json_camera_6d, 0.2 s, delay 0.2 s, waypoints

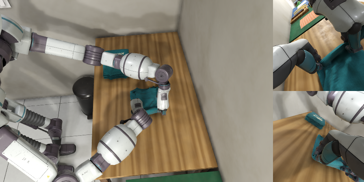R -4 130 1301, 1 43 90, -8 -90 43, 0, tips 18 45 153, 31 61 154, 6 68 154. L 144 111 1309, 2 46 89, -10 -88 46, 2, tips 22 -44 154, 31 -66 155, 8 -66 156. Base. Camera 1181, -3 -58 -81
{"right": {"position": [-0.004, 0.130, 1.301], "rotation": [-0.997, 0.074, -0.025, -0.077, -0.898, 0.433], "gripper": 0.000, "thumb": [0.018, 0.045, 0.153], "index": [0.031, 0.061, 0.154], "middle": [0.006, 0.068, 0.154]}, "left": {"position": [0.144, 0.111, 1.309], "rotation": [-0.995, 0.096, -0.032, -0.100, -0.881, 0.462], "gripper": 0.002, "thumb": [0.022, -0.044, 0.154], "index": [0.031, -0.066, 0.155], "middle": [0.008, -0.066, 0.156]}, "base": [0.000, 0.000, 0.000]}

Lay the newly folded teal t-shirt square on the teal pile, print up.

{"right": {"position": [-0.005, 0.098, 1.281], "rotation": [-0.997, 0.069, -0.029, -0.074, -0.872, 0.484], "gripper": 0.000, "thumb": [0.026, 0.085, 0.135], "index": [0.028, 0.039, 0.142], "middle": [0.007, 0.054, 0.148]}, "left": {"position": [0.142, 0.078, 1.289], "rotation": [-0.995, 0.094, -0.034, -0.099, -0.891, 0.444], "gripper": 0.000, "thumb": [0.027, -0.083, 0.136], "index": [0.029, -0.040, 0.143], "middle": [0.007, -0.051, 0.147]}, "base": [0.001, 0.000, 0.000]}
